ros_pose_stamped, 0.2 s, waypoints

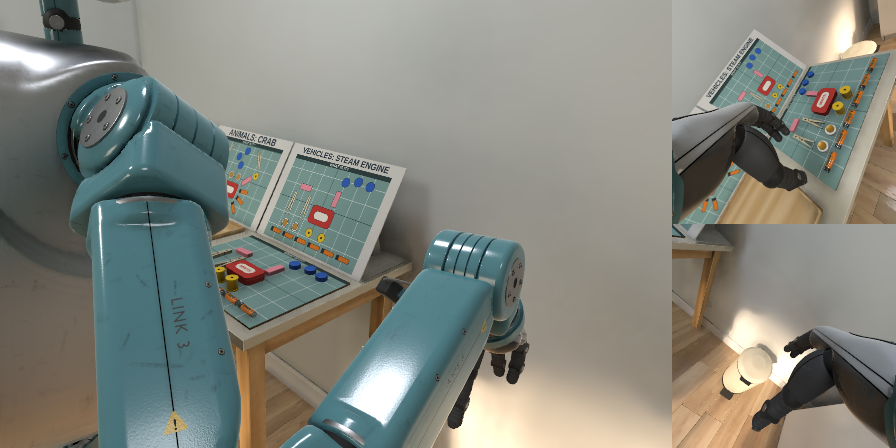R 351 -444 885, 0 0 -100, 100 0 0, 96, tips 15 -12 123, 21 106 124, 4 106 125. L 360 391 914, 0 0 -100, -89 45 0, 60, tips 15 -9 124, 24 -84 125, 6 -84 125. Base. Camera -80 -613 1242, 67 66 -34, 71 -70 4
right_pose: {position: {x: 0.3506, y: -0.4443, z: 0.8846}, orientation: {x: 0.707, y: 0.707, z: 0.001, w: 0.001}}
right_gripper: {position: 0.0960}
right_thumb: {thumb_x: 0.0150, thumb_y: -0.0119, thumb_z: 0.1231}
right_index: {index_x: 0.0212, index_y: 0.1056, index_z: 0.1243}
right_middle: {middle_x: 0.0040, middle_y: 0.1062, middle_z: 0.1253}
left_pose: {position: {x: 0.3605, y: 0.3913, z: 0.9139}, orientation: {x: -0.523, y: 0.852, z: 0.001, w: 0.003}}
left_gripper: {position: 0.0598}
left_thumb: {thumb_x: 0.0148, thumb_y: -0.0094, thumb_z: 0.1245}
left_index: {index_x: 0.0242, index_y: -0.0842, index_z: 0.1255}
left_middle: {middle_x: 0.0063, middle_y: -0.0841, middle_z: 0.1251}
base: {forward: 0.0000, left: 0.0000, turn_left: 0.000}

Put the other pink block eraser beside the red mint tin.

right_pose: {position: {x: 0.3508, y: -0.4444, z: 0.8842}, orientation: {x: 0.707, y: 0.707, z: 0.000, w: 0.001}}
left_pose: {position: {x: 0.3311, y: 0.4283, z: 0.9348}, orientation: {x: -0.602, y: 0.798, z: 0.001, w: 0.001}}
left_gripper: {position: 0.0599}
left_thumb: {thumb_x: 0.0149, thumb_y: -0.0098, thumb_z: 0.1244}
left_index: {index_x: 0.0242, index_y: -0.0835, index_z: 0.1255}
left_middle: {middle_x: 0.0063, middle_y: -0.0837, middle_z: 0.1251}
base: {forward: -0.0001, left: 0.0003, turn_left: 0.000}
